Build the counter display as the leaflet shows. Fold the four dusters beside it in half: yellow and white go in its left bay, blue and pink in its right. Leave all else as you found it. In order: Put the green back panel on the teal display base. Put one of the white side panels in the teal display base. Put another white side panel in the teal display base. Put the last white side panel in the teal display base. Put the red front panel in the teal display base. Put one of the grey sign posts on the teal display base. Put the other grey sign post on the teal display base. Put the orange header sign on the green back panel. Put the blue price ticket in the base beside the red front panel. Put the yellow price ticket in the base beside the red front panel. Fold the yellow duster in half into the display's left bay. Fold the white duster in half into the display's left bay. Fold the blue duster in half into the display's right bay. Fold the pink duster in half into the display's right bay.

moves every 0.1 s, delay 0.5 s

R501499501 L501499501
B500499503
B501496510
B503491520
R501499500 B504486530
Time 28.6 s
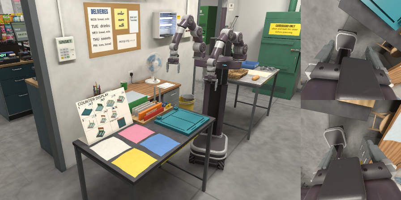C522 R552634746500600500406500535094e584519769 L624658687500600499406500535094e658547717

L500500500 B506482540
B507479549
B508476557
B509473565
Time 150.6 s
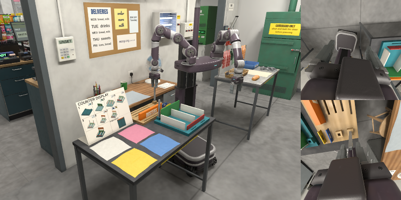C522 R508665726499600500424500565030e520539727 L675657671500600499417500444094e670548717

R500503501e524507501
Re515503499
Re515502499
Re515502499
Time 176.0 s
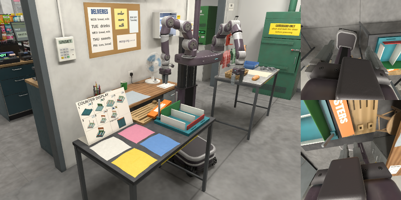C522 R530648705500600500424500565017e535521708 L675640671500600500417500444094e670530717

R484518466507497499500
R484519468507497501500
R487520469505497500500
R489523474503497499500
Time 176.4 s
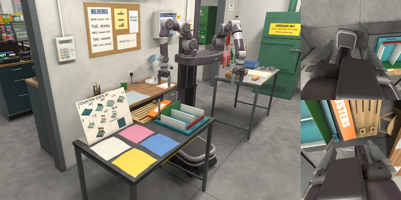C522 R528652699502600501422501563094e532526701 L675640671500600499417500444094e670530717

R493529485
R497533496
R501535503499500500500
R502533506
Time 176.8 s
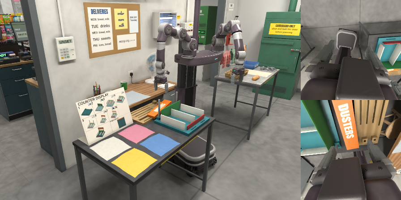C522 R520660684504599510420497559094e529535687 L674640671500600499417500444094e670530717

R503530506
R503524505
R502516504
R500508503
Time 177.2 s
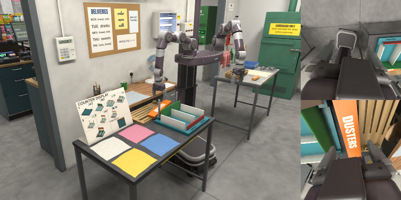C522 R517672676505599514418496557094e527548680 L675640671500600500417500444094e670530717

R500503502
hold
hold
R501501501
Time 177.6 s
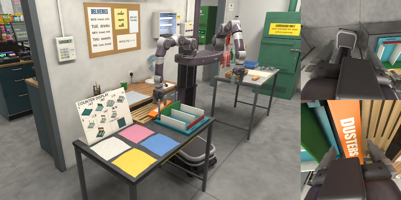C522 R518686678506599514418497557094e526561679 L675640671500600500417500444094e670530717

R501504502
R501509503
R501513504
R501517504
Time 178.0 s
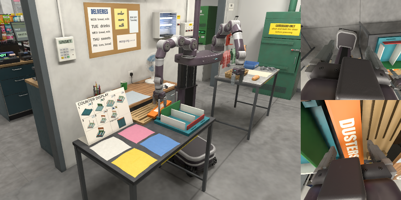C522 R518688678505599513418497557094e525563680 L675640671500600500417500444094e670530717

R501519504
R501519504
R501516504
R501511503
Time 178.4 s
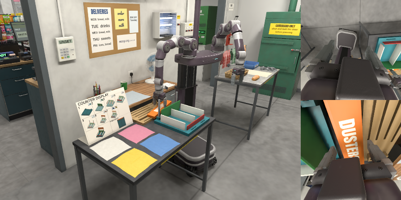C522 R518691679505599513418497557094e525566680 L675640671500600500417500444094e670530717

R501506503
hold
hold
R500499501
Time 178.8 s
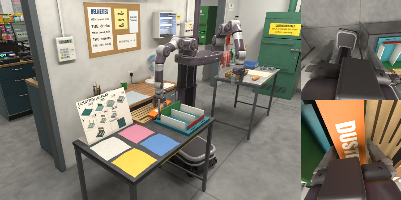C522 R519700680505599513418497557094e525574680 L675640671500600500417500444094e670530717

hold
R500499501500501500460
R501499501500501500460
R501499501500500500460
R501499502500499500490
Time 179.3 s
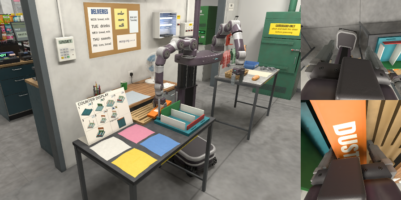C522 R519702680505599513418497557094e525577681 L675640671500600500417500444094e670530717

R501499502500500500490
R500499501500500500490
R500499501
hold
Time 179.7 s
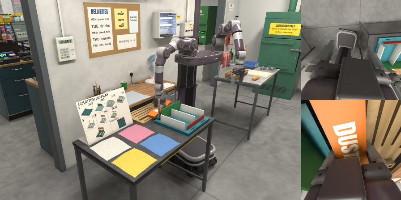C522 R519702680505599513418497558079e525577681 L675640671500600500417500444094e670530717

hold
hold
hold
R501495501
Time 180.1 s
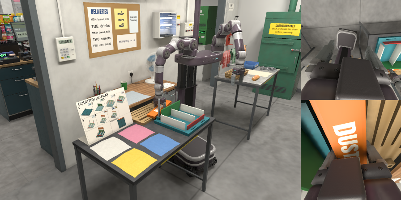C522 R519702680505599513418497557079e525577681 L675640671500600500417500444094e670530717

R501490501
R500481501
R500472501
R500465502
R501461502500500500500
R501460502
R500459501
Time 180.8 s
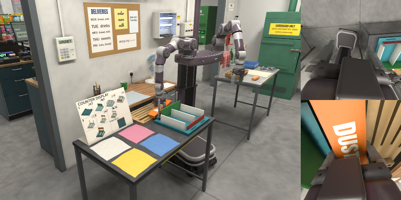C522 R519701680505599513418497557079e525576681 L675640671500600500417500444094e670530717

R500458501
R501456501
R502453500
R502450500e511457506
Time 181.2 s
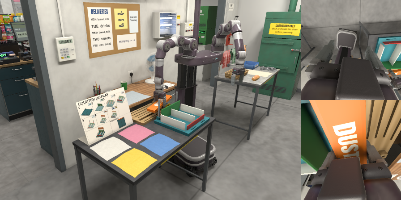C522 R519687680505599513418496557079e525562681 L675640671500600500417500444094e670530717

R503449499e513456508
R503449499e516457510
R503450499
R502449499
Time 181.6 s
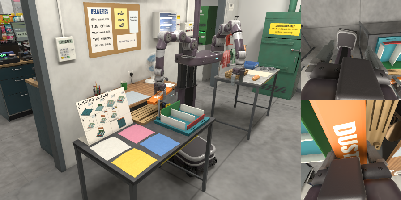C522 R519669680505599513418496557079e528545683 L675640671500600500417500444094e670530717

R502449499
R502449499
R502453499
R502460500
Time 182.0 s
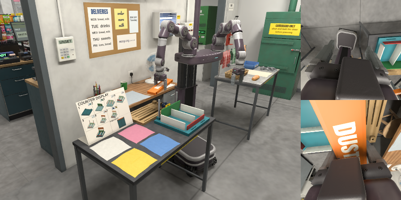C522 R520648679505599513418496557079e534526686 L675640671500600500417500444094e670530716

R501472500
R500482500
hold
R500497501
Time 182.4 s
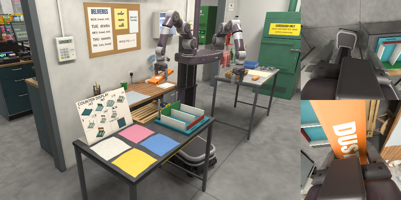C522 R521627678505599513418497557079e543509694 L675640671500600500417500444094e670529716

hold
hold
hold
hold
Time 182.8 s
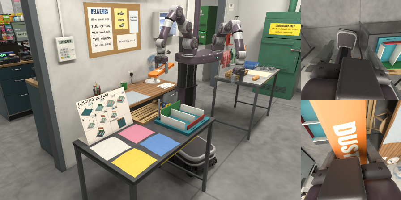C522 R522615678505599513418497557079e549502698 L675640671500600500417500444094e670529716

hold
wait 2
R499499501499500502500
R499499499497501503500
R499499497493501505500
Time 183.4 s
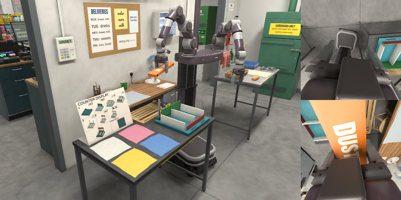C522 R522614678505599513418497557079e549502699 L675640671500600500417500444094e670529716

R497499495490501507500
R496500492488501509500
R495500491487502510500
R495500491487502511500
R495499491486502511500
R496499490486502511500
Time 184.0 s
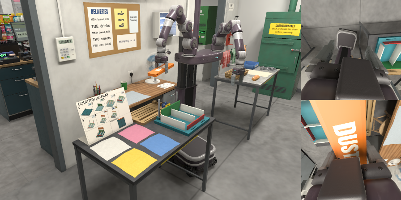C522 R521615677501600508419496558079e550501700 L675640671500600500417500444094e670529716

R496499491486502511500
R496498491486502511500
R497499491487502511500
R498499493489502511500
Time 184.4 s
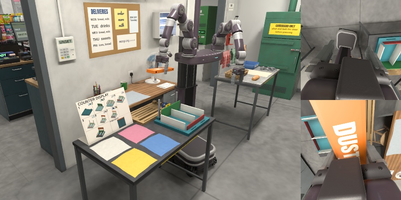C522 R519615672486599490421495561079e553499702 L675640671500600500417500444094e670529716

R499500494493502511500
R499500497501503512500
R499501500508505513500
R500502501511506513500
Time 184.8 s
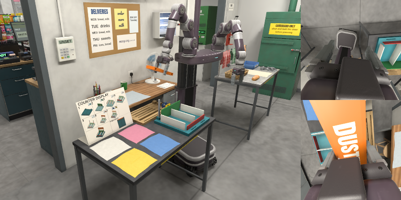C522 R517616668470591471423495564079e554499703 L675640671500600500417500444094e670529716

R501502501512505513500
R502502501512505512500
R502502501512506512500
R502502502512506513500
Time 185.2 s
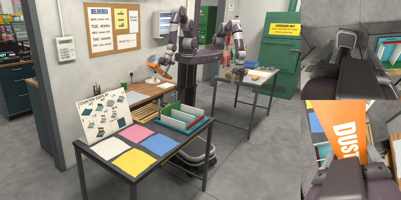C522 R516616664454581465427488567079e554502698 L675640671500600500417500444094e670529716

R502501502512505513500
R503501502512505512500
R505502502512505511500
R506505503513506509500
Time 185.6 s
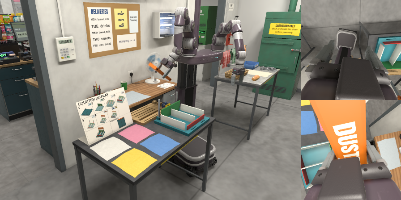C522 R516618664438576482437465569079e559506687 L675640671500600500417500444094e670529716

R507507505514507508500
R508508506515507507500
R509508506515507506500
R509507506514507506500
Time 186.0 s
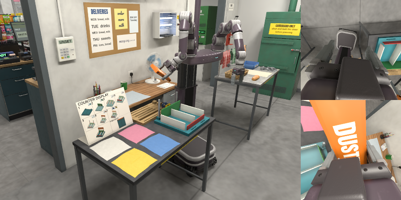C522 R517619664424565500451442565079e565514675 L675640671500600500417500444094e670529716

R509507506514507507500
R508507506514507507500
R509507505514507507500
R509507505515507506500
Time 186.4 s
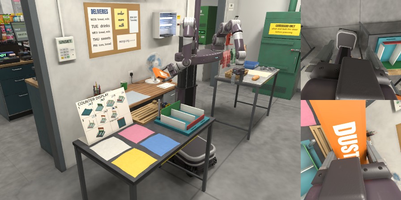C522 R520622665418553521465424555079e570524666 L675640671500600500417500444094e670529716

R509507505515507506500
R509507505514507507500
R509507505514506507500
R508507505514506506500
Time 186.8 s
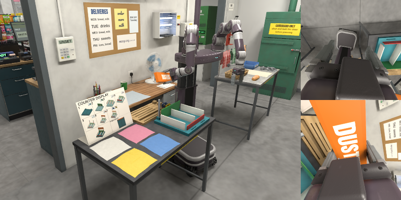C522 R523626667417539540478411540079e574536658 L675640671500600500417500444094e670529716

R508509505514506506500
R507515504510505505500
R505521503506503503500
R503524503503501501500
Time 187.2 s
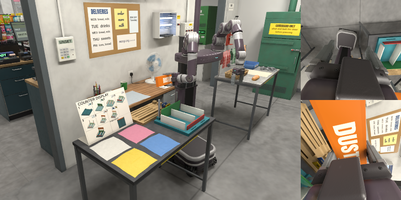C522 R527630668419521555490403521079e576552653 L675640671500600499417500444094e670529716

R501523502
R500517502
R500510502
R500504502
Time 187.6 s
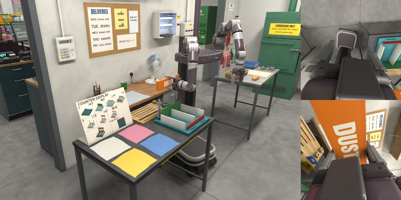C522 R531635670424502565499400503079e577568652 L675640671500600499417500444094e670529716

hold
hold
hold
hold
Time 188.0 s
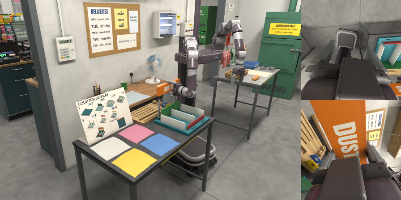C522 R531644670425499566500400499079e578580653 L675640671500600500417500444094e670529716

R500500501499500501500
R500502500
R500505499498500501500
R500507499496500501500
R500506500
R501504500498500500500
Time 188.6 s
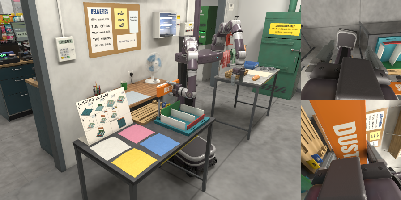C522 R531646670424500565500400500079e578581653 L675640671500600500417500444094e670529716

hold
hold
hold
R500500503501500502500
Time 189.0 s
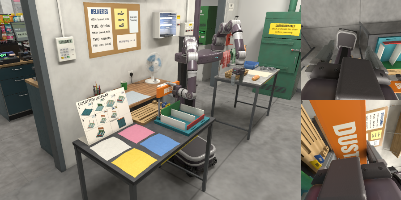C522 R531648669425501566502400503079e578583654 L675640671500600500417500444094e670529716

R500501504
R500501503501500502500
hold
R500500502
